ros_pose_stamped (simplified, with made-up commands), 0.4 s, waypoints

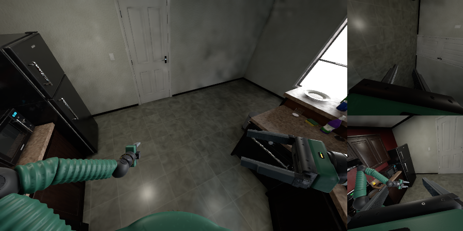R 307 -214 1611, 51 81 -28, 83 -55 -9, 110. L 536 228 1230, 77 0 -64, 64 1 77, 48. Base. Head 0 43. Camera 119 2 1907, 73 0 -68, 0 -100 0
right_pose: {position: {x: 0.3071, y: -0.2144, z: 1.6106}, orientation: {x: -0.719, y: -0.353, z: -0.509, w: 0.315}}
right_gripper: {position: 0.1100}
left_pose: {position: {x: 0.5360, y: 0.2281, z: 1.2304}, orientation: {x: 0.638, y: 0.642, z: 0.299, w: 0.301}}
left_gripper: {position: 0.0479}
base: {forward: 0.0000, left: 0.0000, turn_left: 0.000}
head: {pan: -0.002, tilt: 0.749}

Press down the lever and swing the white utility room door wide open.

right_pose: {position: {x: 0.3049, y: -0.2149, z: 1.6110}, orientation: {x: -0.719, y: -0.353, z: -0.510, w: 0.315}}
left_pose: {position: {x: 0.5342, y: 0.2277, z: 1.2313}, orientation: {x: 0.638, y: 0.642, z: 0.299, w: 0.302}}
base: {forward: 0.0112, left: 0.0013, turn_left: -0.002}
